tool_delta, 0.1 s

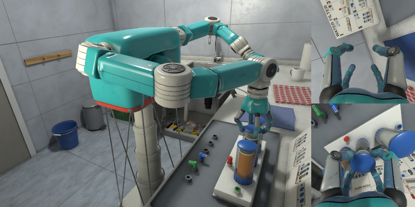R 302 385 597, 1 100 0, 97 -1 -24, 50, tips 0 -32 123, 31 0 123, 0 32 123, -33 0 123. L 508 303 923, 44 57 -69, -77 64 5, 62, tips 0 37 123, 38 0 123, 0 -38 123, -38 0 123. Base. Camera 566, -3 40 91, 100 7 0

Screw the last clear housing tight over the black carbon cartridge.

R501500501500501552485t500513496i482500493m497479493r521500493 L500500500500500500499t500500500i500500500m500501500r501500500 B500500500
